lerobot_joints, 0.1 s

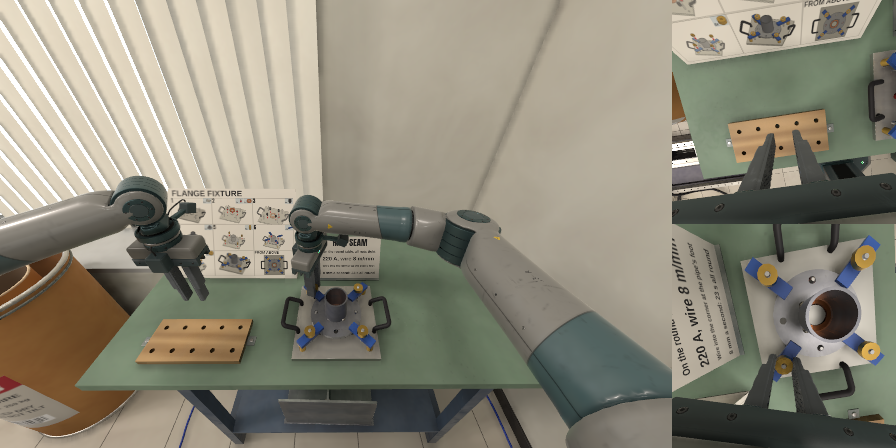R joints 81 8 -86 91 -98 93 11, 572 67 211, 0 0 -100, -95 31 0, 26. L joints 84 64 -76 124 92 -98 60, 486 342 296, 0 0 -100, 0 -100 0, 29. Torso joints 708. Base. Head 0 35. Camera 144 3 750, 81 0 -58, 0 -100 0
{"right_j1.pos": 81.4, "right_j2.pos": 7.6, "right_j3.pos": -86.4, "right_j4.pos": 90.9, "right_j5.pos": -98.4, "right_j6.pos": 92.6, "right_j7.pos": 10.7, "right_grip.pos": 20, "left_j1.pos": 83.7, "left_j2.pos": 64.2, "left_j3.pos": -76.2, "left_j4.pos": 124.2, "left_j5.pos": 92.0, "left_j6.pos": -98.3, "left_j7.pos": 59.8, "left_grip.pos": 22, "t1.pos": 708.2, "forward.pos": 0.0, "left.pos": 0.0, "turn_left.pos": 0.0, "pan.pos": 0.0, "tilt.pos": 35.4}

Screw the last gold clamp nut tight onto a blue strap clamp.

{"right_j1.pos": 80.1, "right_j2.pos": 7.6, "right_j3.pos": -84.5, "right_j4.pos": 90.9, "right_j5.pos": -99.6, "right_j6.pos": 94.2, "right_j7.pos": 47.8, "right_grip.pos": 12, "left_j1.pos": 83.6, "left_j2.pos": 64.2, "left_j3.pos": -76.2, "left_j4.pos": 124.2, "left_j5.pos": 91.9, "left_j6.pos": -98.3, "left_j7.pos": 59.8, "left_grip.pos": 22, "t1.pos": 708.4, "forward.pos": 0.0, "left.pos": -0.1, "turn_left.pos": 0.0, "pan.pos": 0.0, "tilt.pos": 35.4}
